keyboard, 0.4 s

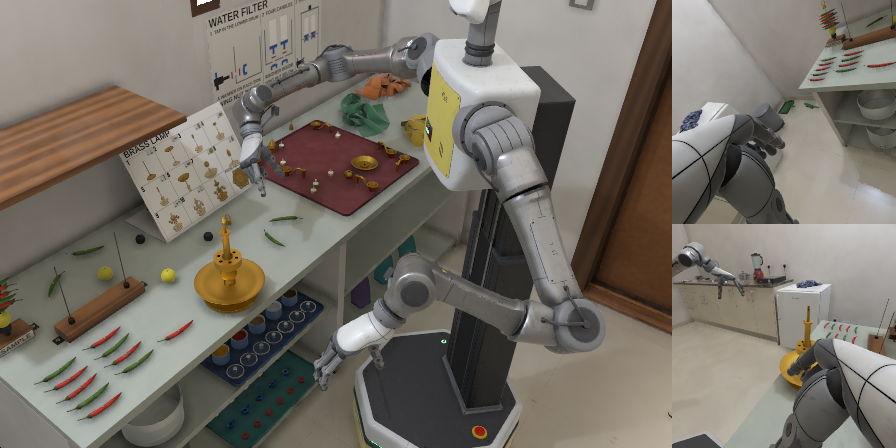R -156 977 1503, 55 79 -26, -40 -2 -92, 73, tips 9 -10 133, 16 112 134, 7 47 80, -11 43 71. L 52 966 820, 0 100 0, 95 0 32, 104, tips 9 10 133, 25 -112 135, 7 -113 135, -11 -113 131. Base. Camera 1189, 1 60 80, 100 -2 0

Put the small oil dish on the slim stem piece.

R> d60 f15 w90 i1 q17 j3 x1
